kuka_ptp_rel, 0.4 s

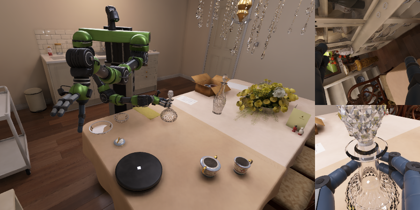R joints -67 30 76 75 -83 28, 179 483 166, -25 93 -28, 97 26 0, 29, tips 0 -22 145, 12 23 146, -12 25 146. L joints -6 79 43 -5 -108 5, 906 156 412, 82 3 -58, -58 3 -81, 126, tips 0 75 145, 12 -74 147, -12 -74 147. Torso joints 500. Camera 1352 495 735, -89 -8 -45, -11 99 5

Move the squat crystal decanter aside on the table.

R: PTP_REL {A1 -1.49, A2 1.01, A3 -2.23, A4 -0.26, A5 1.71, A6 -0.80}
R: GRIP(14.9)
L: PTP_REL {A1 -0.01, A2 0.02, A3 -0.06, A4 -0.01, A5 0.03, A6 0.01}
